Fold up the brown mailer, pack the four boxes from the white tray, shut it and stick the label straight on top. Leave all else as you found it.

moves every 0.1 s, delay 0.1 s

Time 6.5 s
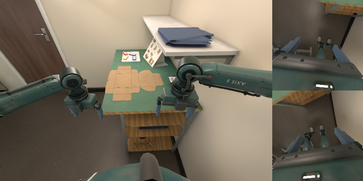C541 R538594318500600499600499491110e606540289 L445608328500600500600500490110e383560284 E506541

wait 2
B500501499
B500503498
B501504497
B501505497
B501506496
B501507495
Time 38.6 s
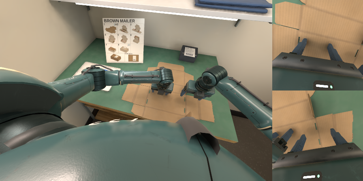C553 R576627335505597523596501474084e606576256 L538640351509595530596500473071e459579324 E524553

R502536503498500500500
R501533502
R500522501499500501500
hold
hold
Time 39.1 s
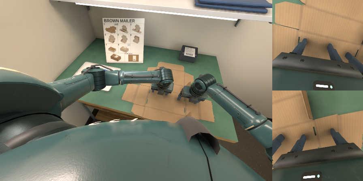C553 R576640336505598520596500474084e602580257 L538640351509595530596500473071e459579325 E524553

R501504501
R501506501
R501509502
R501512502
R501514501
hold
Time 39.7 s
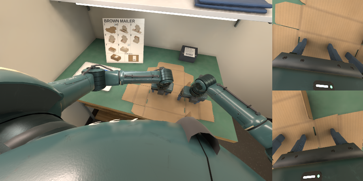C553 R576640337505598521596501474084e602580258 L538641351509595531596500473071e459579325 E524553

R501515501 L500520499
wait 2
L495494505499500501492
R501517501 L489485508499500501479
R502518501 L485482514
L482489515500500499478
L481491519
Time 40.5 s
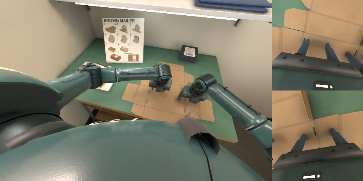C553 R576640336505598520596501474084e602580257 L533635353508595530596500473050e455577326 E524553

L480492520501500500481
L477493523501500501500
L474495526501500501483e480489505
L469498532501500502500
L466502534501500503486
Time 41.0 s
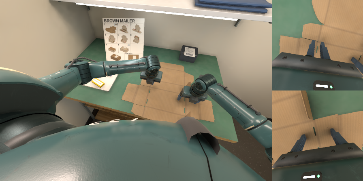C553 R576640336505598520596501474084e602580257 L521630364508594532596501473014e444573329 E524553

L468508533
L474514528501500502500
L485520517
L496521507
L501514502
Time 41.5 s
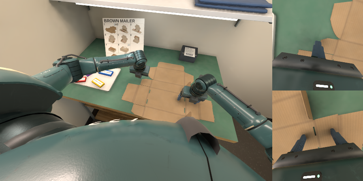C553 R576640336505598520596501474084e602580257 L506635378505594534596505473000e437571328 E524553

L501506502
hold
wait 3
L502504503
hold
hold
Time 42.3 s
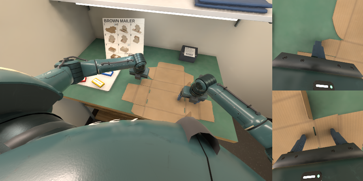C553 R576640336505598520596501474084e602580257 L506638378505594534596505473000e437573328 E524553

hold
L499510503
L497517504499499500500
L500515503
L506506501
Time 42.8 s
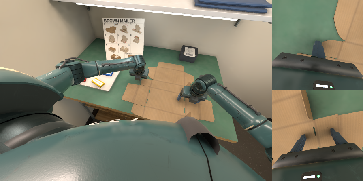C553 R576640336505598520596501474084e602580257 L506641379505594534596505473000e438574327 E524553

L510505500
R501519501 L514504499
L511502499
L507498500
L509489499e501493504
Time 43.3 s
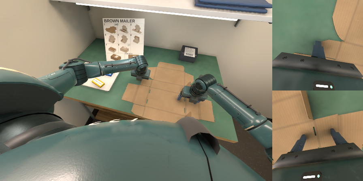C553 R576640336505598520596501474084e602580257 L508641379503594534596506474000e441574328 E524553

L512480498
L516477497499501498500
L519480496498501496500
L521485495498501494500
L523491494497501492500
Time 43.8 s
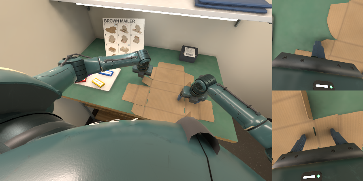C553 R576641336505598520596501474084e602580257 L511632378504594534597505474000e441571330 E524553

L530500491496501488500
L537509486494501484500
L536513488494500483500
L534516491494500483500
L532524493494501484500e508514492
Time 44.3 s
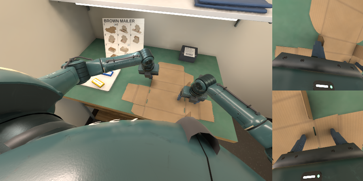C553 R576640336505598520596501474084e601580257 L526631372526593527595481474000e443574328 E524553

L528528495494501486500
L517520498496500491500
L507508500
R501519501
hold
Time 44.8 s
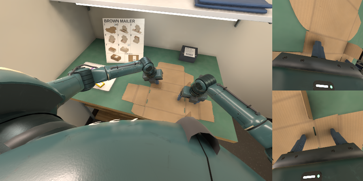C553 R576641336505598520596501474084e602580257 L536639369544588521589461476000e447580325 E524553

L501502501
L496492503500501501500
L489479504500501502500
L483468506501500504500
L479465503501500507500
L474471493501500510500
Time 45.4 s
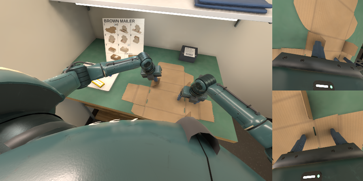C553 R576641336505598520596501474084e601580257 L532631370541589521590464475000e442576326 E524553

L468481482502500512500
L465494473502500512500e473491499
L465503467501500511500e473494496
L465508465501500511500
L466509464501500511500
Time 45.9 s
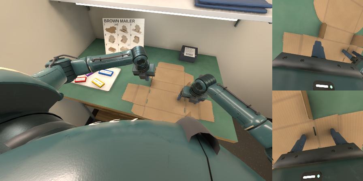C553 R576640336505598520596501474084e601580257 L516621359525594525595482474000e430571327 E524553

L468511464500500510500
L470515463500500509500
L472518463500500508500
L474519463500500507500
L478522468500500506500e489505491
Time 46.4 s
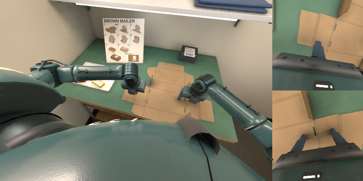C553 R576641336505598520596501474084e601580257 L499627338509596527596498474000e419572322 E524553

L482525475500500505500
L490525486500500504500
L497522496
L501514501
L501506502499500500500
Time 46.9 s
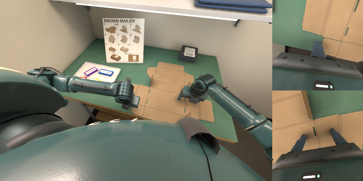C553 R576640336505598520596501474084e601580257 L491638326502596528596505474000e415575317 E524553

hold
hold
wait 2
L501501503
L501500503
hold
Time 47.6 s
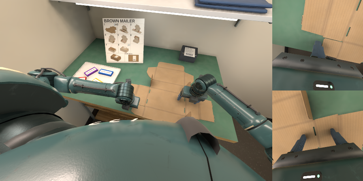C553 R576640336505598520596501474084e601580257 L491639327502596527596505473000e415576317 E524553

hold
hold
L501509501
L501515501
L503512501
L506506501
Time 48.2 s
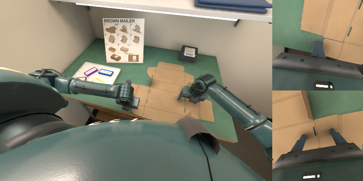C553 R576640336505598520596501474084e601580257 L491641327502596527596505474000e416577317 E524553

L510505500
L514504499
L513501499
L508498500
L509488500
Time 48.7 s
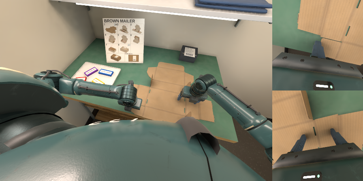C553 R576640336505598520596501474084e602580257 L493641326501596527596507474000e419578317 E524553

L512479499
L516477498499501497500
L519480497499501495500e508496507
L521484497498501493500
L523489496498500492500
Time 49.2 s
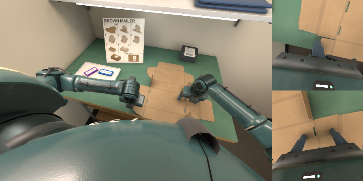C553 R576640337505598521597501474084e602580257 L497632325502596527596505474000e421577320 E524553

L529499492496500488500
L536508488495501484500
L536513489494500482500
L535516490494500482500
L532523492494500483500
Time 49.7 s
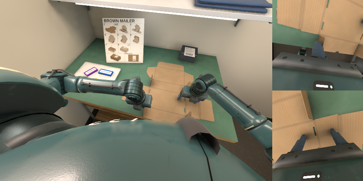C553 R576640337505598521597501474084e601580257 L511630320524595521595482474000e424580318 E524553

L528526494495501485500
L517518498497501491500e500506494
L507507500
L503503501499500499500
hold
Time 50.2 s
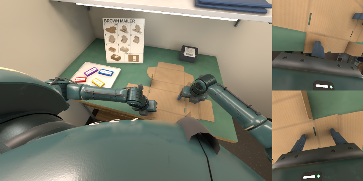C553 R576641337505598521597501474084e602580257 L522639317542589514589462475000e424585314 E524553

L501501501
L494491499500500503500
L485480495501500507500
L480481483502500512500
L478489471502500516500
L479500475502501519500
